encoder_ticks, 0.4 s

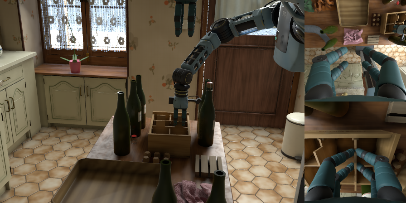R joints 71 29 -113 78 76 -56 -39, 476 -162 130, 2 -2 -100, -10 99 -2, 0, tips 19 -6 129, 19 7 130, -19 7 130, -19 -6 130. L joints 137 49 -114 100 -59 98 -43, 440 227 597, 0 0 -100, 0 -100 0, 33, tips 19 24 131, 19 -24 131, -19 -24 131, -19 24 131. Torso joints 873. Base. Camera 367 1200 724, 16 -93 -34, -98 -18 1
2858,2378,759,2930,2916,1416,1606,0,19,-6,129,19,7,130,-19,7,130,-19,-6,130,3610,2607,752,3183,1379,3169,1554,33,19,24,131,19,-24,131,-19,-24,131,-19,24,131,873,0,0,2048

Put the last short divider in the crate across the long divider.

2843,2368,759,2909,2911,1427,1601,0,19,25,106,19,-38,82,-19,-39,80,-19,39,81,3609,2606,752,3182,1379,3169,1553,33,19,25,131,19,-25,131,-19,-25,131,-19,24,131,873,0,0,2048
